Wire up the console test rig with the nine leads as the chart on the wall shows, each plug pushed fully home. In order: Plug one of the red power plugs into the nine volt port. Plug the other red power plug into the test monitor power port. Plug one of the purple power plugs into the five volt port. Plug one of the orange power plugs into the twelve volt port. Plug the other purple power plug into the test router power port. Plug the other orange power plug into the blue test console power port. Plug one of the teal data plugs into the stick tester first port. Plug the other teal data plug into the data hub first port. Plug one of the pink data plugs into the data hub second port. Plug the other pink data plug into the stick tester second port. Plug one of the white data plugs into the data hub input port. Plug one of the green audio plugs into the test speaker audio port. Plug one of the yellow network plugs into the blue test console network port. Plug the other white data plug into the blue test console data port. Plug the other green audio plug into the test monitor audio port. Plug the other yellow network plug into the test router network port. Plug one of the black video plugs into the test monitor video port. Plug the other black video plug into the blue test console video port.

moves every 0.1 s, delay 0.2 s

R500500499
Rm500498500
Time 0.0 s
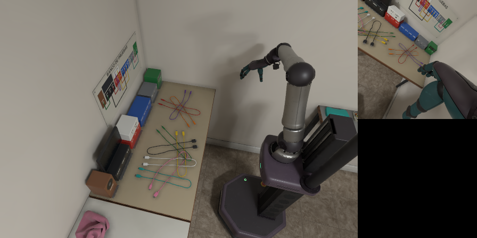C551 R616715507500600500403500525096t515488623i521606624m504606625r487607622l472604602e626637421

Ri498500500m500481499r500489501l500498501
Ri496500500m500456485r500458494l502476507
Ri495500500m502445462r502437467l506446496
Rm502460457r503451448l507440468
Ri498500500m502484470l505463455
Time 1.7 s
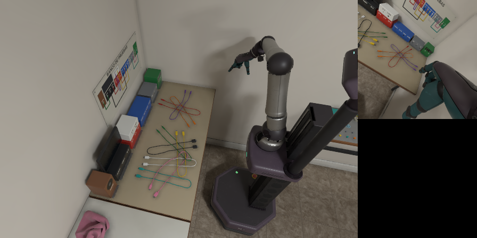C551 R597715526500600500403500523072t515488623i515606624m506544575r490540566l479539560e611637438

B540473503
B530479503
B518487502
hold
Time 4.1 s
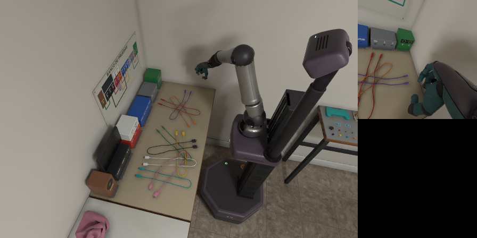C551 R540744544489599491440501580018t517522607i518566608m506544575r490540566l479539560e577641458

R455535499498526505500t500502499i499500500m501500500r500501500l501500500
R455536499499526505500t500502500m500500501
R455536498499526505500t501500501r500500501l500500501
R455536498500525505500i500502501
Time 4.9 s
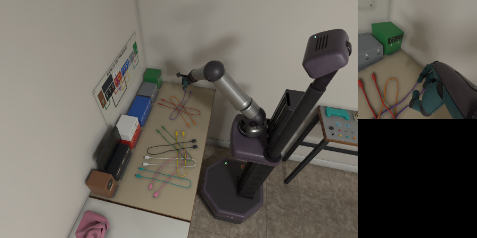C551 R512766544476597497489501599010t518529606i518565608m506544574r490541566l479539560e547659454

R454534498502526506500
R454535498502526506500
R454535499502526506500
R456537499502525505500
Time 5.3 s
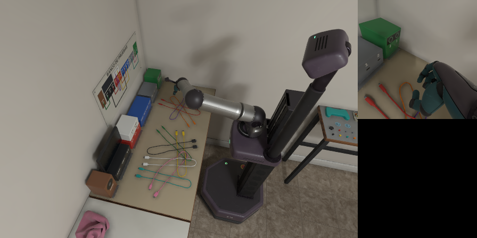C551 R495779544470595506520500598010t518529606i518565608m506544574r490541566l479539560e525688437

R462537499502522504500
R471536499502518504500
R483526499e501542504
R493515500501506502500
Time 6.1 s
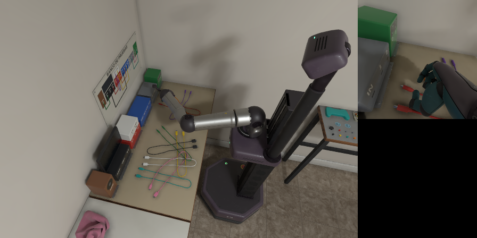C551 R478796543468593520552500586010t518529606i518565608m506544574r490541566l479539560e520728430

hold
hold
R502498501
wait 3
R501499500
hold
hold
R495506503500501500500
R491512507501502499500
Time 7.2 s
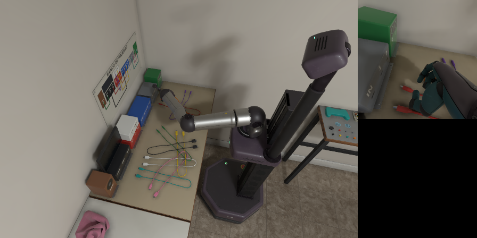C551 R478796544468593520552500586010t518529606i518565608m506544574r490541566l479539560e520728431

R490518508
R493518506
R498512505
R501506504
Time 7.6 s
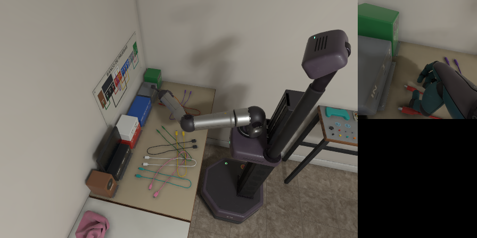C551 R475800545469593521553499585010t518529606i518565608m506544574r490541566l479539560e520732433

R503502505
R504502505
hold
R502502502
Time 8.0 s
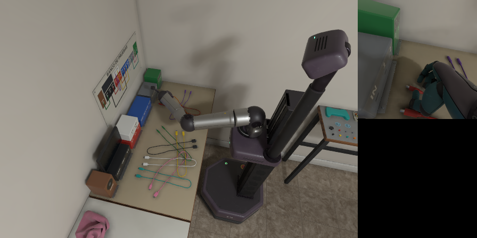C551 R475802547469593521553498585010t518529606i518565608m506544574r490541566l479539560e520734436

hold
hold
hold
hold
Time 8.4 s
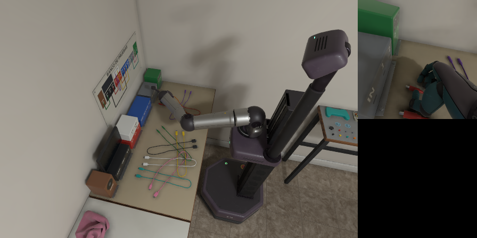C551 R476803548469593521553499585010t518529606i518565608m506544574r490541566l479539560e520734437

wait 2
R501500500
hold
R501501500
R501501500t499504500i500495500
Rt499505500
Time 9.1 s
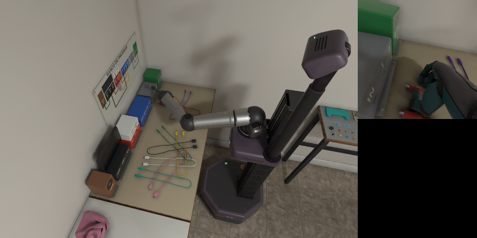C551 R476803548469593521553499585010t518529606i518565608m506544574r490541566l479539560e520734437

Rt500504500i501495500
Ri501495500
Rt500501500i500495500
Rt500502500i500495500
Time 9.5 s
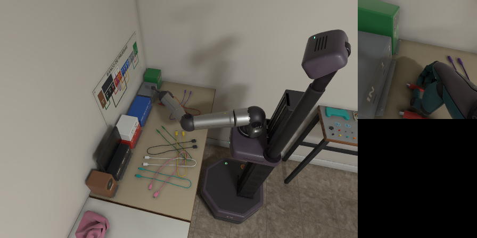C551 R476803548469593521553499585004t517533606i518560608m506543574r490541566l479539560e520735437

Rt500503500i500495499
Rt500500499i500498499
R501501500t501503498i501496497m500500499r500500498l500500498
Rt501506496i502493495m500500497r500500497l501500497
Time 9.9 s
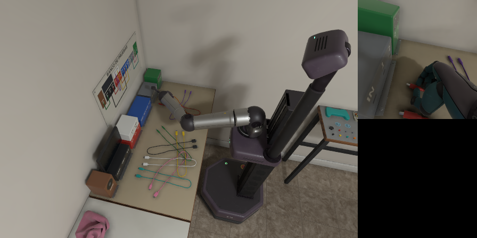C551 R476803548469593521553499585000t517534607i518556609m506543574r490541566l479539560e520735437

Rt501507496m500500497
Rt500509496i501492496m500500497r500500497l501501497
Rm500500497r500500497
Rm500500497l500500498
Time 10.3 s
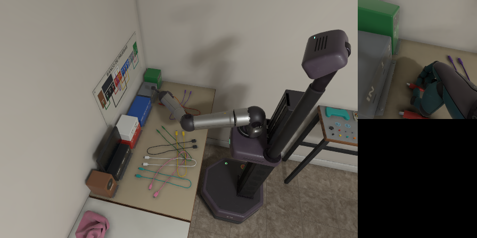C551 R476804548469593521553499585000t518534606i520555608m506543571r490540564l479539557e520735437

Rt501508496m500500497r500500497l500500498
hold
Rm500500497r500501497l500501498
hold
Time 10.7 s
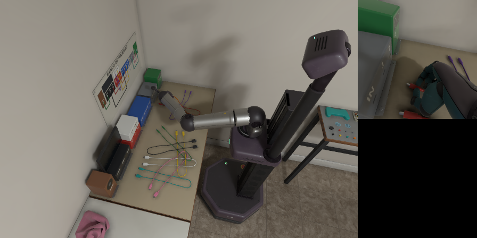C551 R476803548469593521553499585000t518534606i519555608m506544567r491540560l479540554e520735437

Rm500500497r499501498l500501498
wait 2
R506501497m500501499r500501499l500501499
R511501494
R515500491
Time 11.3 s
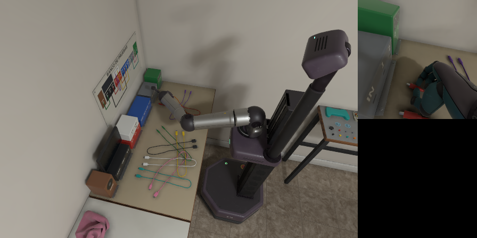C551 R476803548469593521553499585000t518534606i519555608m506544563r490541557l478541551e520735437

R516500491t500506497i501494497
R512500493t500502499i501498499
Rt500499500i500501500
Rt500496501i500504500
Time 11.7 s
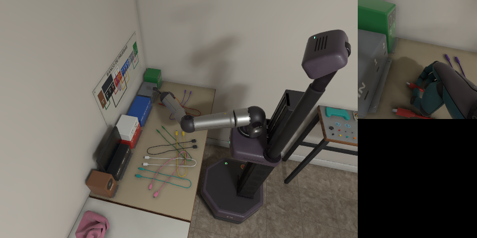C551 R479804545469593521553499585000t518534606i519555608m506545563r490542556l478542551e520733433

Rt500494502i499506500
Rt499494500i498508500m500499505r500499504l500500503
Rt499499499i499505500m500499506l501498505
Rm500500506r500499507l501497505
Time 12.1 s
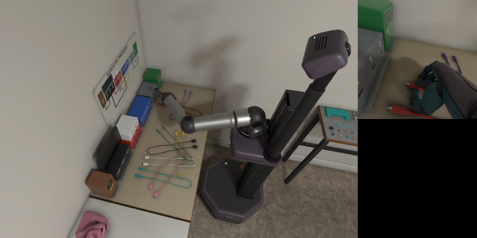C551 R481804544469593521553499585006t518530607i519559608m506545563r490542556l478542551e520733432

Rt500502500m500500506r500499505l501498504
Rm500500505r500499505l500500503
Rt500501500m500500502r500500502l500500502
Rm500500502r500500502l500500502
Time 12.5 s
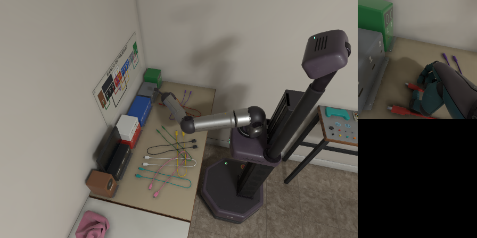C551 R481804544469593521553499585009t518529607i518564608m506544570r490541563l479539557e520733432

hold
hold
hold
hold
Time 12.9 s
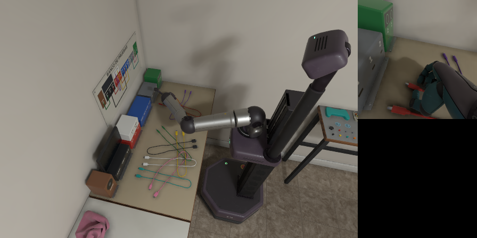C551 R481804544469593521553499585008t518530607i518564608m506543574r490540566l479539559e520733432

hold
R500498501
R499497502501499500500
hold
hold
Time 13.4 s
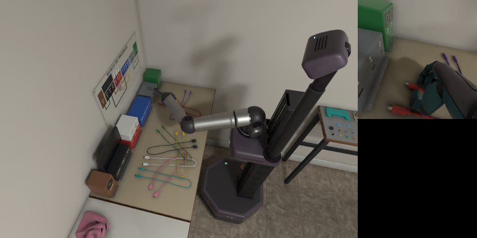C551 R481804544469593521553499585008t518530607i518564608m506543574r490540566l479539559e520733432

hold
hold
Rt500505500i501494500
hold
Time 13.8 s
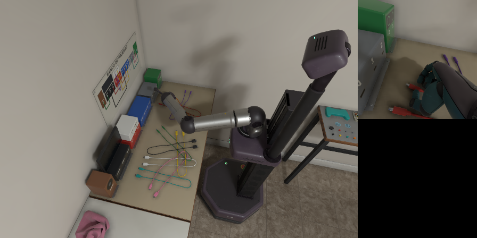C551 R480803545469593522553498585008t518530607i518564608m506543574r490540566l479539559e520733432

Ri501494500
Ri501494500
Rt500501500i501494500
R500500500t500498499i500499499
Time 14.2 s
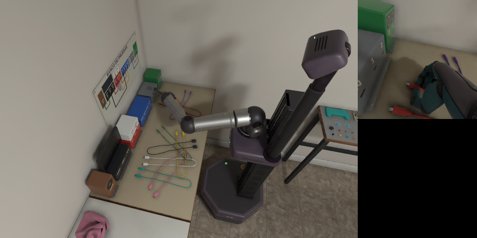C551 R480803545469593522553498585001t518534607i519558608m506543574r490540566l479539559e520733432

Rt500502497i500498497m500500499r500500499
R501501500t501505496i501495496m500500497r500500497l500500497
Rt501507496i501494496l501500497
R501501500t500506497i501493496m500500497r500500497
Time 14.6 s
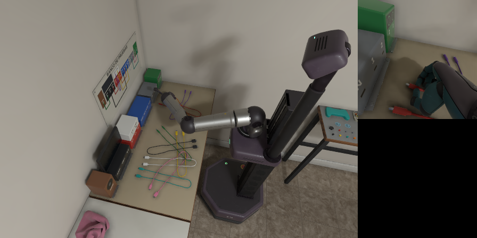C551 R480803545469593521553498585001t518533606i519555608m506543574r490540566l479539559e520733432

R501501500t500505498i501494497m500500497r500500497l501501498
R501502500t500502499i501496498m500500497r500500497l500500498
Rm500500497r500500497l500500498
Rm500500497l500500498
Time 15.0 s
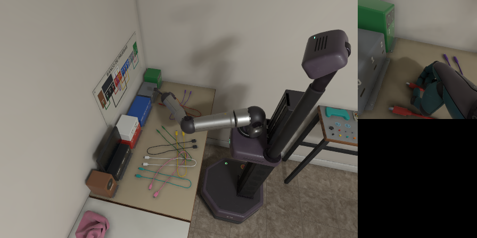C551 R480804545469593522553498585000t518535606i519555608m506543570r490540562l479540556e520733432

Rt500504499i501495498m500500497r500501498l500501498
Rt500504498r500501498
Rt500505498i501494497m500501498l500501498
Rt500506497i500493497m500501498r500501498
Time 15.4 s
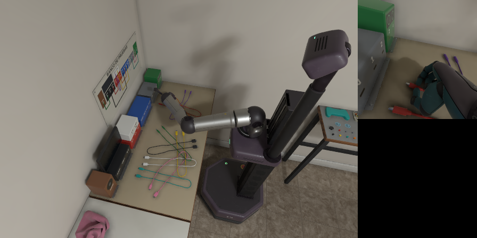C551 R480804545469593522553498585000t518535606i519555608m507544566r490540559l479540553e520733432

Rt500507497i500492496l500501499
Ri501492496m500501499l500501499
Rr499501499
hold
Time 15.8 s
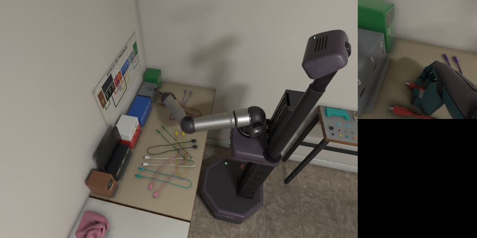C551 R480804545469593522553498585000t518535606i519555608m507544564r490542557l478541551e520733432

R501498500r499501499
R503492499
R505482498499500501500
R510466494498501501500
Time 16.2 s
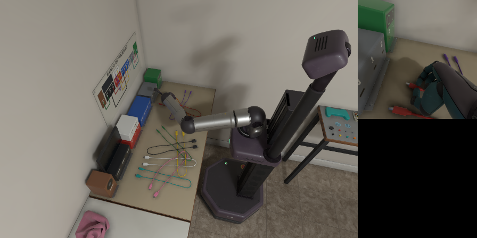C551 R480804545469593522553498585000t518535606i519554608m507545563r490542556l478542551e520733432

R516452491
R522442486498501501500e500456478
R528437484499501501500
R532434481
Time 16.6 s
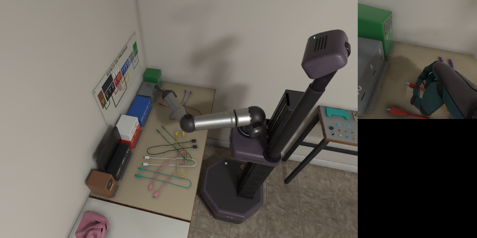C551 R482796543468593520553499585000t518534606i519554608m507545563r489543556l478542551e520726429

R535433480
R537432478
R538432478e517453469
R538432478
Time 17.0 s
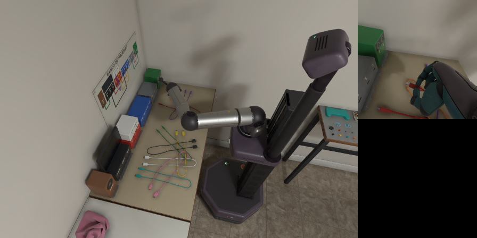C551 R491775538468592520554501584000t518534606i519555608m507545563r489543556l478542551e521709420

R537433478
R535434479
R533435480501501499500
R531437482505505496500e516489472
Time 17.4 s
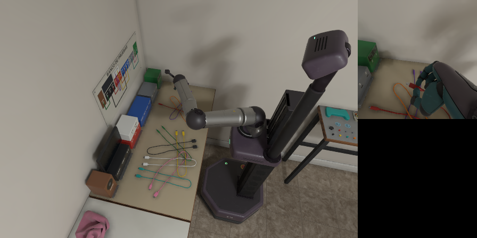C551 R503753531468592520554501584000t518534606i519555608m507545563r489543556l478542551e528694410

R528438483509510492500e508512470
R524439485513513489500e500529473
R521439486514515488500e497534478
R520440487515516487500
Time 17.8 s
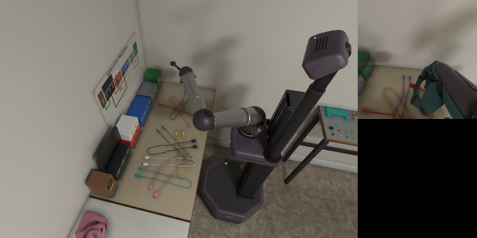C551 R514732525471593525557496582000t518534606i519554608m507545563r489543556l478542551e534687401

R519440488515516486500
R518440489514516485500
R516439490513515485500
R515439492513511485500
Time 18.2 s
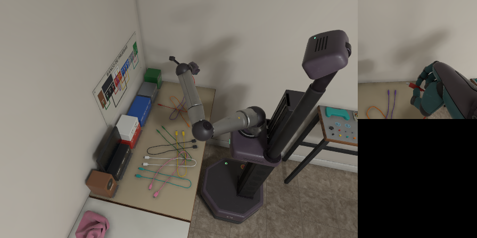C551 R521713521489590543568475569000t518534606i519554608m507545563r489543556l478542551e533697395

R513438493513507485500
R512437494512503484500e496506505
R510436494512501484500e496504506
R509436495512500484500
